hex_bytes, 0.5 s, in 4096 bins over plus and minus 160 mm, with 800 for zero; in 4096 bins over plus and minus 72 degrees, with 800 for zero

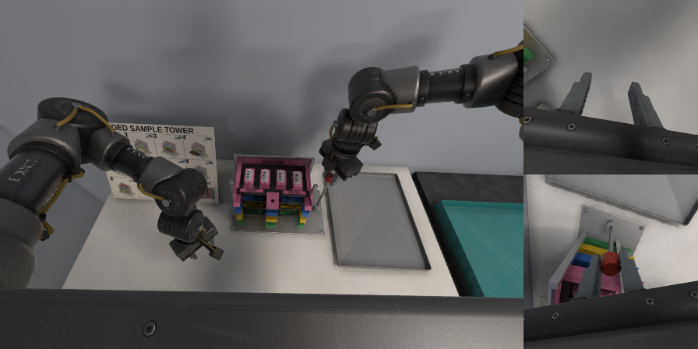R 207 547 357, 0 100 0, 45 0 -89, 24. L -176 659 180, 0 100 0, -74 0 -67, 51. Base. Head 1 56. Camera 772, 0 83 56, 100 0 0

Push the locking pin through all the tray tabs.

7EA8155487F780380ED268008008008008008008A3800800800800800
